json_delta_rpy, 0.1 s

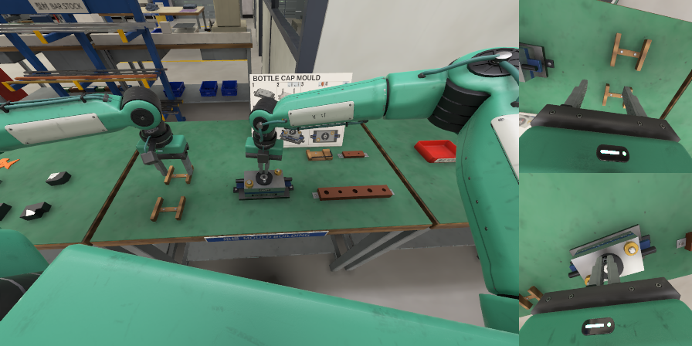R 523 70 90, -1 0 -100, 5 -100 0, 8. L 429 327 137, -1 0 -100, -22 98 1, 67. Camera 131 16 544, 63 11 -77, 17 -98 0

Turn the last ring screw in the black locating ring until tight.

{"right": {"rotation": {"roll": 0.2, "pitch": -0.2, "yaw": -10.9}, "grip": 0.00}}
